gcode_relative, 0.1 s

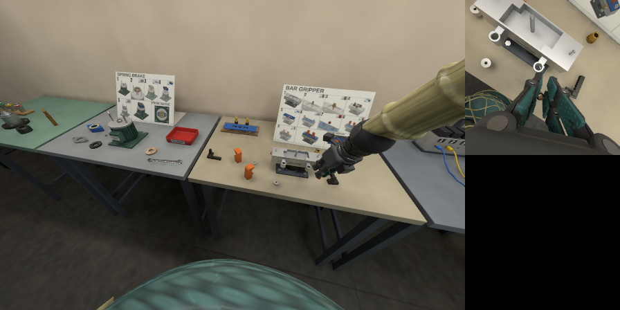R 598 -208 99, 35 12 -93, 34 -94 0, 12. Base. Camera 131 19 532, 72 18 -67, 24 -97 0

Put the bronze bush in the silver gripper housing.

G91 G1 X10.7 Y9.6 Z20.7 A0.2 B0.1 C-1.2 S0.0
